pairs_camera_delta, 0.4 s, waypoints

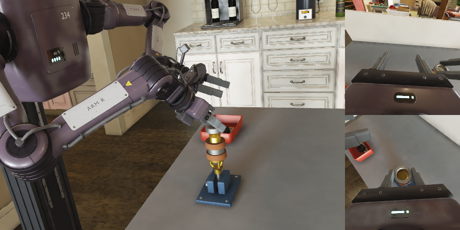R 114 26 925, 66 49 56, 52 24 -82, 47. L 151 -80 1038, 91 32 -27, -39 38 -84, 76. Base. Camera 582, -13 -92 -36

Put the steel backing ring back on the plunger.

R: position x=+1 y=+15 z=+6 grip=-11 | L: position x=+0 y=+0 z=+0 | base forward=+0 left=+0 turn_left=+0.0
